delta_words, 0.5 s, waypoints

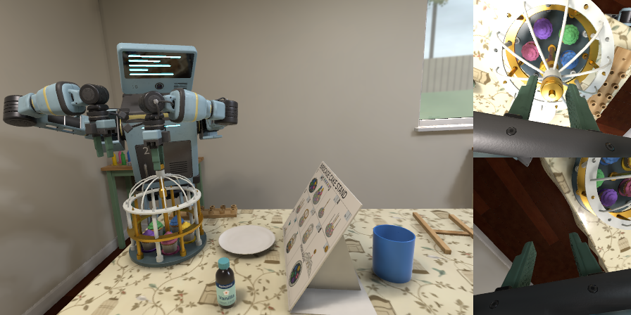R -485 128 894, 0 100 1, 88 0 -47, 46. L -274 170 831, 0 100 0, -2 0 100, 39. Base. Camera 470, -1 19 98, 100 6 0

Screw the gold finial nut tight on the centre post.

R up 1 L right 1 ccw 1 close 10 B500500500
